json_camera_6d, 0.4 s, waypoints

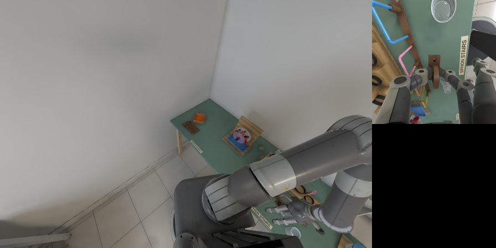R 581 493 737, -4 46 89, -90 36 -23, 7, tips 0 -14 174, 30 98 175, 0 16 178, -30 95 175. Base. Camera 997, 0 -62 -79
{"arm": {"position": [0.581, 0.493, 0.737], "rotation": [0.427, 0.809, -0.403, -0.903, 0.363, -0.230], "gripper": 0.007, "thumb": [0.000, -0.014, 0.174], "index": [0.030, 0.098, 0.175], "middle": [0.000, 0.016, 0.178], "ring": [-0.030, 0.095, 0.175]}, "base": [0.000, 0.000, 0.000]}

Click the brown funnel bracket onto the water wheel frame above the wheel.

{"arm": {"position": [0.588, 0.378, 0.760], "rotation": [0.091, 0.974, -0.207, -0.992, 0.069, -0.110], "gripper": 0.000, "thumb": [0.000, 0.015, 0.158], "index": [0.030, 0.098, 0.175], "middle": [0.000, -0.033, 0.145], "ring": [-0.030, 0.095, 0.176]}, "base": [0.000, 0.000, 0.000]}
